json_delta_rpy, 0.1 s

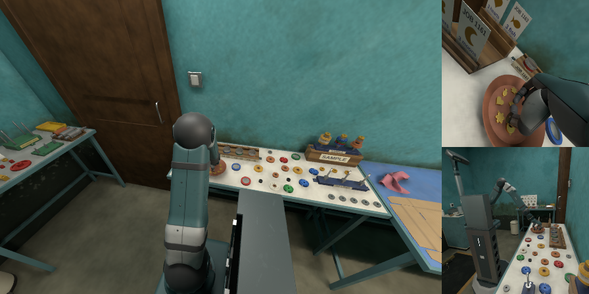R 117 -527 806, 0 0 -100, 8 -100 0, 0, tips 18 35 106, 19 55 108, 6 43 67. Base. Head -79 39. Camera -44 89 1497, 14 -76 -63, -98 -19 0

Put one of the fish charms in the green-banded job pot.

{"arm": {"position": {"x": -0.4, "y": -0.6, "z": 11.0}}}
